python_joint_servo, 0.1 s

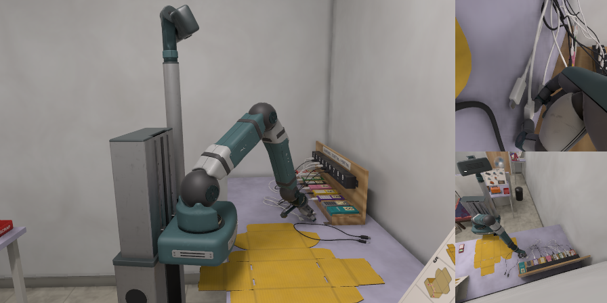R joints -53 51 107 -31 -56, 455 484 1, 67 5 -74, -7 100 0, 4, tips 17 32 106, 18 60 107, 6 43 65. Torso joints 590. Base. Camera 264 -845 580, -14 97 -20, 99 14 -3
arm.servo_j([-0.919, 0.882, 1.869, -0.544, -0.978])
arm.gripper.move(0.004)
arm.move_thumb(0.017, 0.032, 0.106)
arm.move_index(0.018, 0.060, 0.107)
arm.move_middle(0.006, 0.043, 0.065)
torso.move(0.590)
base.move(0.000, 0.000, 0.000)

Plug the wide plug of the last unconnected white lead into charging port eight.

arm.servo_j([-0.911, 0.868, 1.798, -0.336, -0.752])
arm.gripper.move(0.000)
arm.move_thumb(0.018, 0.038, 0.103)
arm.move_index(0.019, 0.055, 0.105)
arm.move_middle(0.006, 0.044, 0.064)
